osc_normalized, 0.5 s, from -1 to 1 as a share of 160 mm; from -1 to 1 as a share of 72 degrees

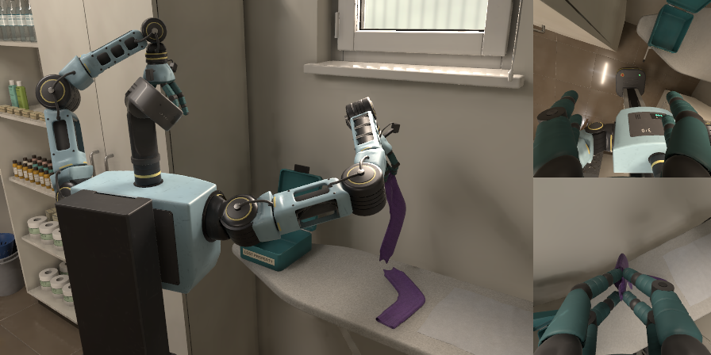R 536 -478 1197, 38 -29 -88, -67 -74 -5, 0, tips 18 -6 131, 19 8 133, -19 7 133, -19 -8 133. L 324 128 1395, 0 0 -100, 0 -100 0, 112, tips 19 66 131, 19 -66 131, -19 -66 131, -19 66 131. Base. Camera -840 -679 1679, 87 37 -34, 38 -93 -3

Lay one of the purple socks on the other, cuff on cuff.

[-0.024, -0.345, -0.056, 0.041, -0.100, -0.464, 1.00, 0.000, 0.000, 0.000, 0.000, 0.000, 0.000, 0.000, 0.000, 0.000, 0.000, 0.000, 0.000, 0.000, 0.000, 0.000, 0.000, 0.000, 0.000, -1.00, 0.000, 0.000, 0.000, 0.000, 0.000, 0.000, 0.000, 0.000, 0.000, 0.000, 0.000, 0.000, 0.000, 0.000, 0.000]
